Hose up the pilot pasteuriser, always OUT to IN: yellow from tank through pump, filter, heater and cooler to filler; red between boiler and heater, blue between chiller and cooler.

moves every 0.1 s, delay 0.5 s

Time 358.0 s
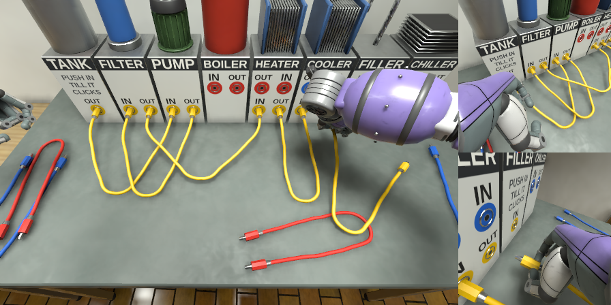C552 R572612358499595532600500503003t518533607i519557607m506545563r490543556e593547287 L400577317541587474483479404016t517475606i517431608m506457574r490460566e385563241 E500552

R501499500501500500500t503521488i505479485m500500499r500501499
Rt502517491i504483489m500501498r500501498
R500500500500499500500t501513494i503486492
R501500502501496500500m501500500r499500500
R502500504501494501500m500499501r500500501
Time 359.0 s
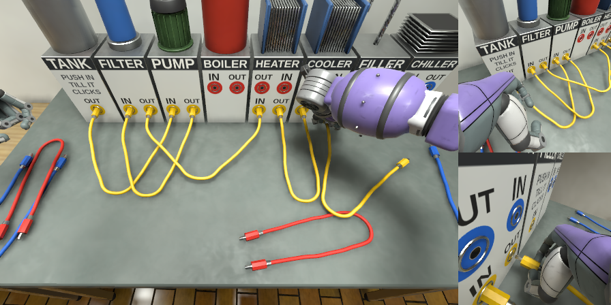C552 R572614366497594533600500509004t518532607i518558608m507546561r489544555e590548289 L400577317542587474483479404016t517475606i517431608m506457574r490460566e385563241 E500552

Rt502515492i503485491m500500501r500499500
Rt502518490i504483489
R500500501t502515492i503485491
Rt502519489i504482488
R498500504t503522487i505480486
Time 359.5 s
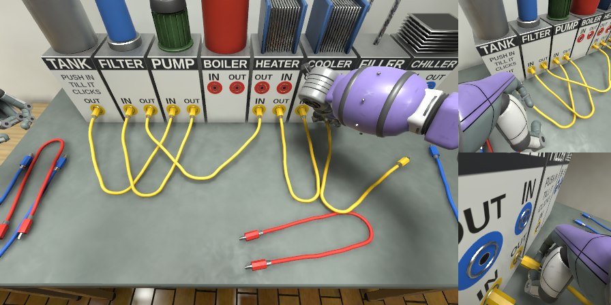C552 R573614368496594533599500511004t518532607i518557608m506545562r490544555e589548290 L400577317542587474483479404016t517475606i517431608m506457574r490460566e385563242 E500552

R497499507t503524485i505478484
R496499509t504526483i506476481
R494499511t504527482i506475480
R493499511
R492498512
R491497514
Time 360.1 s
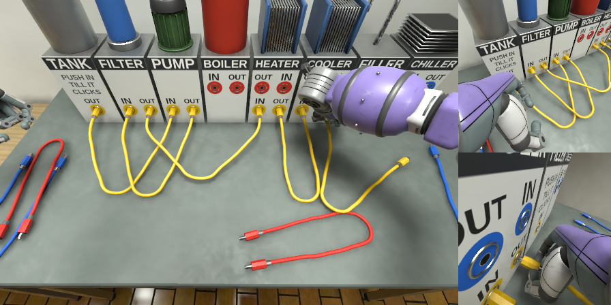C552 R572614369496594533599500511004t518533607i518558608m506545563r490543555e588549290 L400577317542587474483479404016t517475606i517431608m506457574r490460566e385563242 E500552

R490498515
R491497513
hold
hold
R497498505
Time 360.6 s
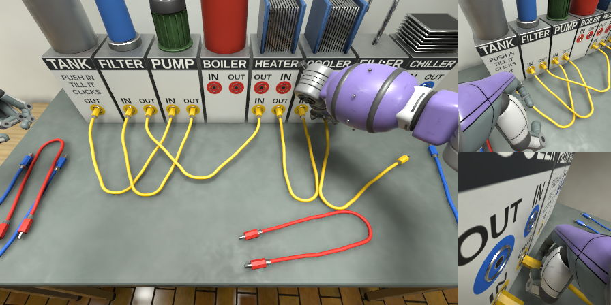C552 R571614372497594533600500510002t517535605i518559608m506545563r490543555e584549292 L400576317541587474483479404016t517475606i517431608m506457574r490460566e385563242 E500552

R502499499e508495497
R503499497
R503499496
hold
hold
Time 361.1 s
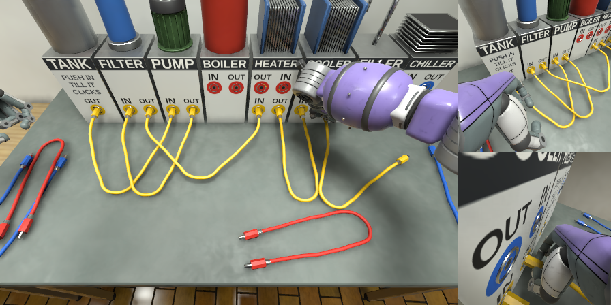C552 R571614373497594533600500509002t515536604i518561608m506545563r490543555e584549292 L400576317541587474483480404016t517475606i517431608m506457574r490460566e385563242 E500552

hold
R500500499500501500500t501513493i503484492
R499500500t499500500i500499500
Rt500499500i500501500
Rt500499499i500501499
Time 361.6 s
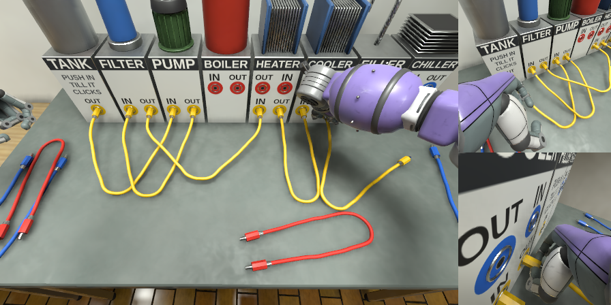C552 R572614371496594533599500511002t518536605i518560608m506545563r490543555e587548291 L400577317542587474483479404016t517475606i517431608m506457574r490460566e385563241 E500552

Rt500498500i500501499
R500499499t500497500i500502499
R500494496t500492501i500507499m500499504r500498504
R501487492i499507499m500498507r500499505
R502479485i499504500m500498508r500499505
R504472478500498500500m500500506r500499506
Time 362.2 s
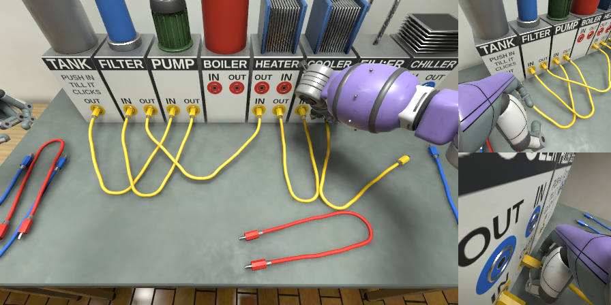C552 R572614371497594533599500510006t518533605i518563609m506545563r490543555e586548291 L400577317542587474483479404016t517475606i517431608m506457574r490460566e385563241 E500552

R509467470500490502500t499500500i500499500m500500504r500499505
R514465465500480503500r500499504e551477461
R516471467501473504500m500500502e551478451
R516478470501469505500e546481445
R516483475500468505500
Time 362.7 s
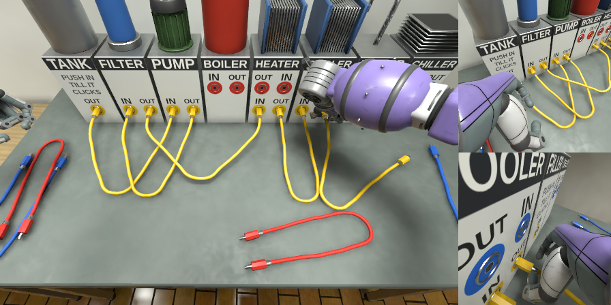C552 R572607366496594534599500511016t518525606i517570608m506543570r490541561e594545287 L400577317542587474483479404016t517475606i517431608m506457574r490460566e385563241 E500552

R516487477499468505500
R517489479498467505500
R517490480498468505500
R517491481498468505500
R517491482498468505500
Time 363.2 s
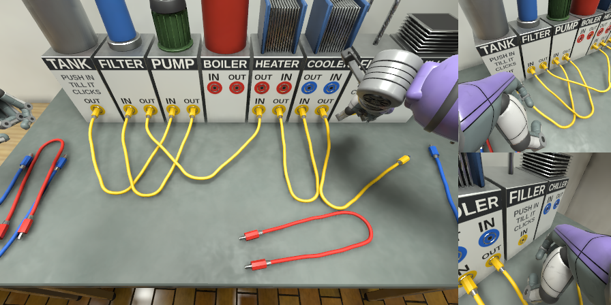C552 R579592350477593529586505551016t517525606i517569608m506543574r490540566e618535263 L400577317542587474483479404016t517475606i517431608m506457574r490460566e385563242 E500552

R518491482497469504500
R519491480497469504500
R520489475497468503500
R520486472497469503500
R519484469497478502500
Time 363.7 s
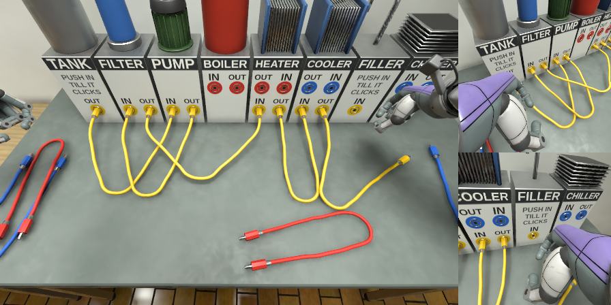C552 R587587337458591505541514590016t517525606i517569608m506543574r490540566e626530242 L400577317542587474483479404016t517475606i517431608m506457574r490460566e385563241 E500552

R517484471498489501500
R510489482
R503497494
hold
hold
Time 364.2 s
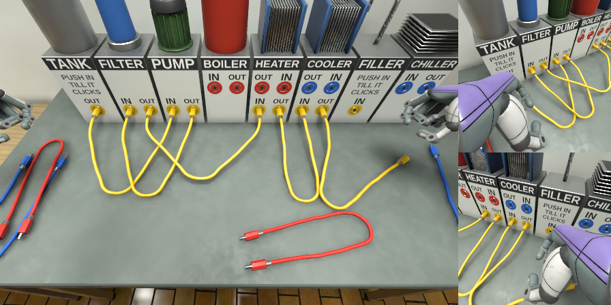C552 R598580324458588477487519597016t517525606i517569608m506543574r490540566e627529236 L400577317542587474483479404016t517475606i517431608m506457574r490460566e385563241 E500552

hold
B500498500
B500496500
R500500500 B500493500
B500491500
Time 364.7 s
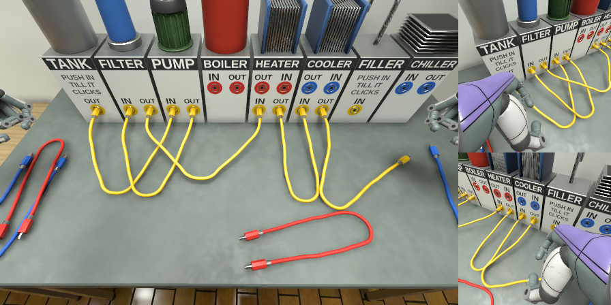C552 R602577317459587474482521596016t517525606i517569608m506543574r490540566e628528232 L400577317542587474483479404016t517475606i517431608m506457574r490460566e385563241 E500552

B500488500
B500485500
B500482500
B500480500
B499478500
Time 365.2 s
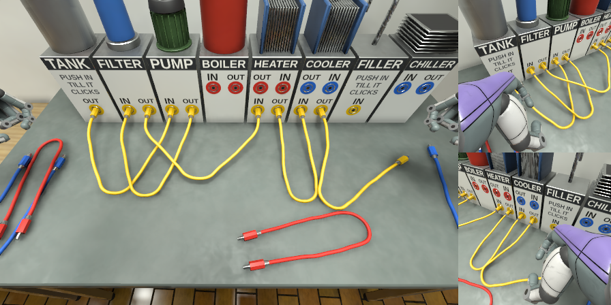C552 R601577317459587474482521596016t517525606i517569608m506543574r490540566e628528233 L400577317542587474483479404016t517475606i517431608m506457574r490460566e386563241 E500552

B499476500
B500473500
B500471500
B500469500
B500468500
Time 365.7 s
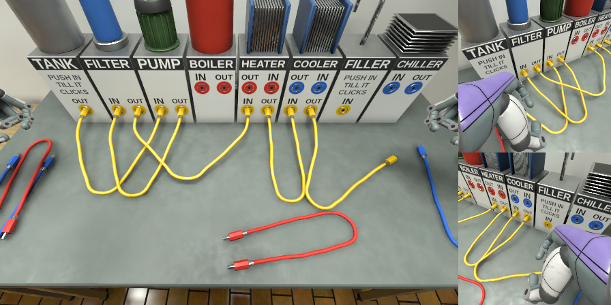C552 R601577317459587474482521596016t517525606i517569608m506543574r490540566e629528232 L400577317542587474483479404016t517475606i517431608m506457574r490460566e387563241 E500552

B500467500
B500465500
B500463500
B500462500
B500462500
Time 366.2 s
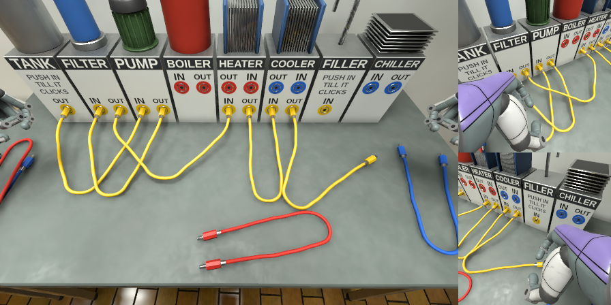C552 R601577317459587474482521596016t517525606i517569608m506543574r490540566e629528233 L400577317542587474483479404016t517475606i517431608m506457574r490460566e387563241 E500552

B500461500
B500460500
B500460500
B500460500
B499460500
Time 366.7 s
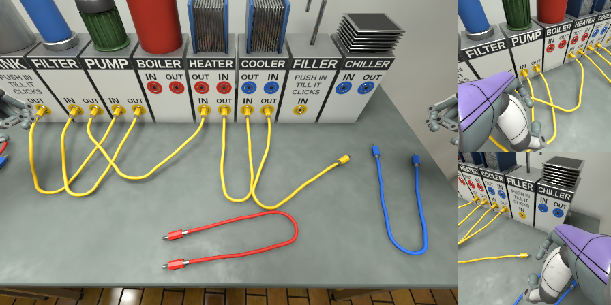C552 R601577317459587474482521596016t517525606i517569608m506543574r490540566e629528233 L400577317542587474483479404016t517475606i517431608m506457574r490460566e387563241 E500552

B499459500
B500461500
B500462500
B500462500
B500464500
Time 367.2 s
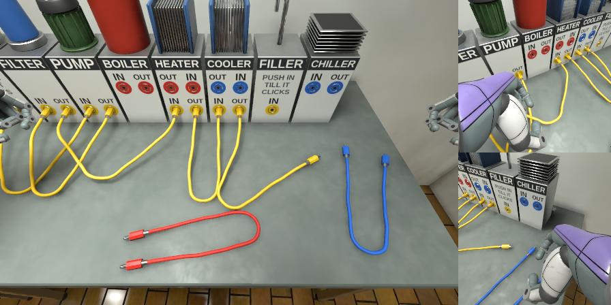C552 R601577317459587474482521596016t517525606i517569608m506543574r490540566e630528233 L400577317542587474483479404016t517475606i517431608m506457574r490460566e388563241 E500552

B500464500
B500466500
B500467500
B500470500
B500472500
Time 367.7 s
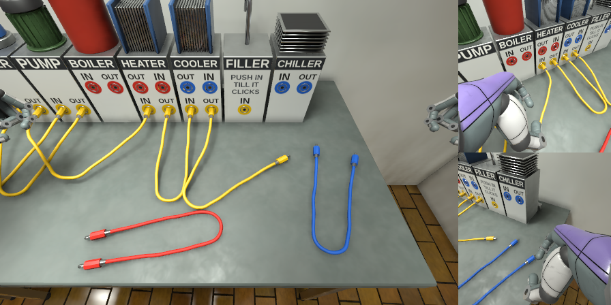C552 R601577317459587474482521596016t517525606i517569608m506543574r490540566e630528233 L400577317542587474483479404016t517475606i517431608m506457574r490460566e387563241 E500552

B500473501
B500475500
B500477500
B500480500
B500483500
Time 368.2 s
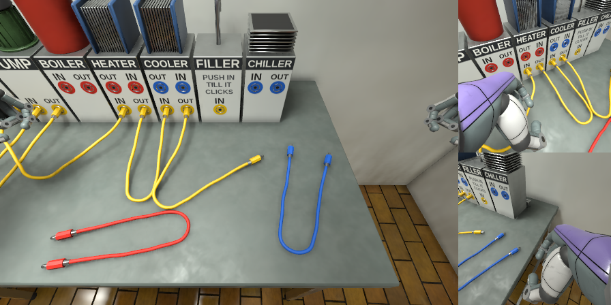C552 R601577317459587474482521596016t517525606i517569608m506543574r490540566e629528233 L400577317542587474483479404016t517475606i517431608m506457574r490460566e387563241 E500552

B500485500
B500487500
B500490500
B500494500
B500497500
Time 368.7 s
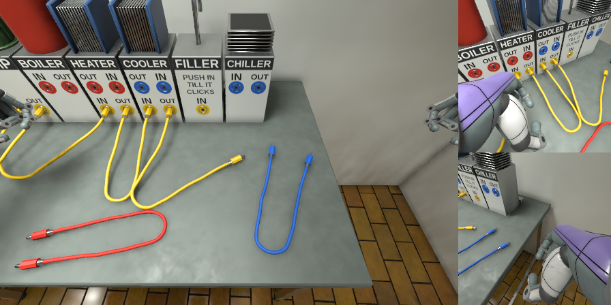C552 R601577317459587474482521596016t517525606i517569608m506543574r490540566e628528233 L400577317541587474483479404016t517475606i517431608m506457574r490460566e386563241 E500552

hold
hold
hold
L512505502499499500500
L526511504498497500500
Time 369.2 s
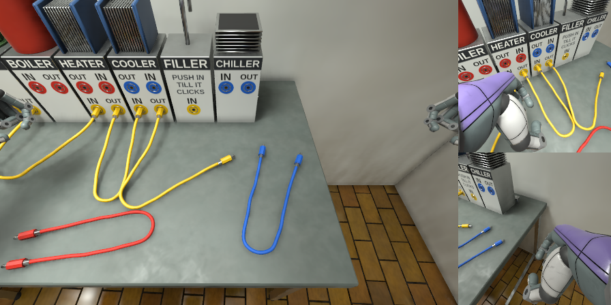C552 R601577317459587474482521596016t517525606i517569608m506543574r490540566e627528233 L400577317541587474483479404016t517475606i517431608m506457574r490460566e385563241 E500552

L541516507495494499500
L553520509491491499500
L557521510487489500500
L558521509486488501500
L559520509487487501500
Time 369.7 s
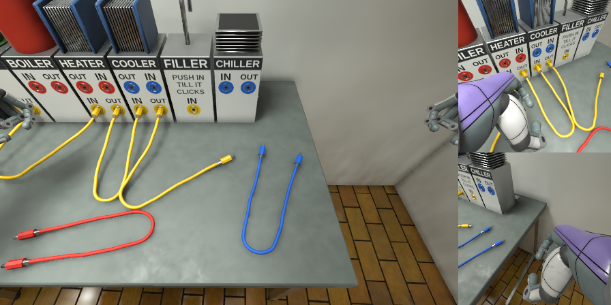C552 R601577317459587474482521596016t517525606i517569608m506543574r490540566e628528233 L404578318542587473484478404016t517475606i517431608m506457574r490460566e386564242 E500552

L558520509489487502500e528519527
L557520508494486503500
L558520507499486504500
L558520507506486504500
L558522506513486505500
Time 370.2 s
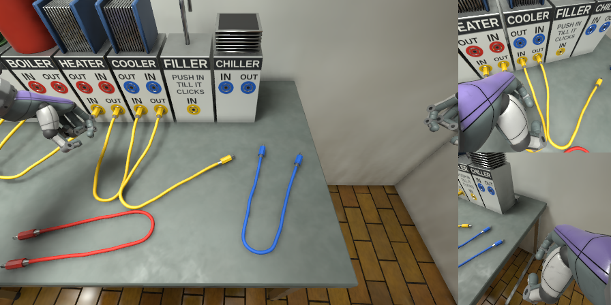C552 R601577317459587474482521596016t517525606i517569608m506543574r490540566e628528233 L433589322547581465502459409016t517475606i517431608m506457574r490460566e395572252 E500552

L556524505520485504500
L552524504525486503500
L543523504524488502500
L536524504522491501500
L526523504516495500500
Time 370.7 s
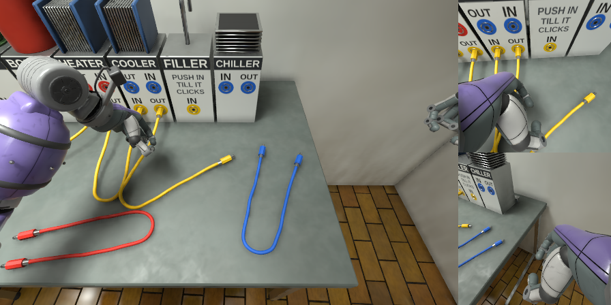C552 R601577317459587474482521596016t517525606i517569608m506543574r490540566e628528233 L464600327550583475527458413016t517475606i517431608m506457574r490460566e411583260 E500552

L516520503509498500500
L507513502
hold
hold
hold
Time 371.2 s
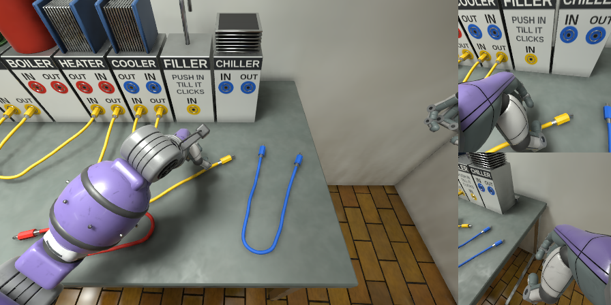C552 R601577317459587474482521596016t517525606i517569608m506543574r490540566e628528233 L488612331547586520547495412016t517475606i517431608m506457574r490460566e426597250 E500552

hold
hold
L499500501
hold
hold
hold
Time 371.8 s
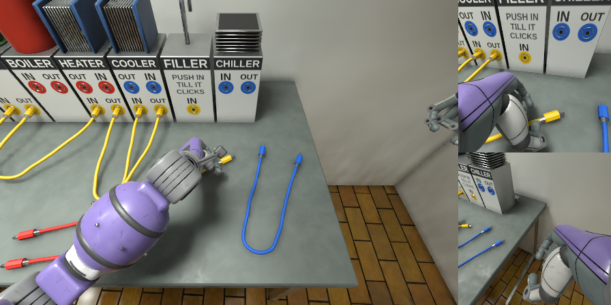C552 R601577317459587474482521596016t517525606i517569608m506543574r490540566e628528233 L491617332547585525548500412016t517475606i517431608m506457574r490460566e428598248 E500552

L511510508500505500500
L520520515500509500500
L517520512500507500500
L508514505e502499503
L503510501
L501506500
L501504500
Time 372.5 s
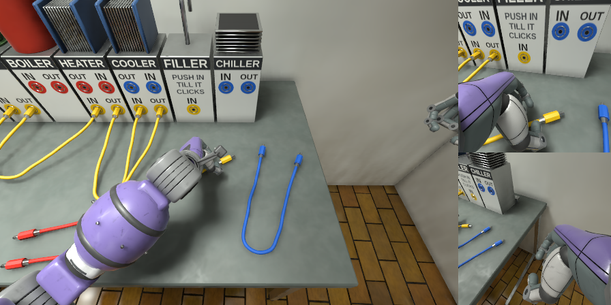C552 R601577317459587474482521596016t517525606i517569608m506543574r490540566e628528233 L494619335548585523544500410016t517475606i517431608m506457574r490460566e430598251 E500552

hold
Lr501500501
hold
Lt500498501i500503500r500500501
Lt501495501i501505500
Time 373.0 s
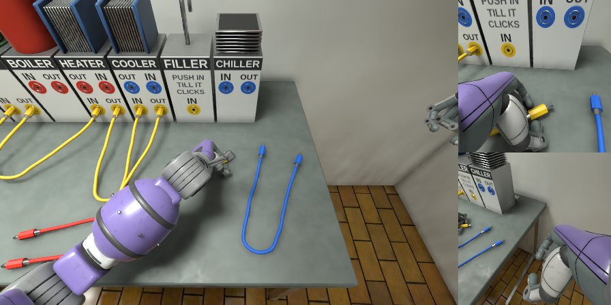C552 R601577317459587474482521596016t517525606i517569608m506543574r490540566e628528233 L497625337548585521540500408016t517475606i517431608m506457574r490460565e431598252 E500552

Li501505500
Lt500497500i501505500
Li501505500
Lt499501500i500505500
Lt500503500i500505500
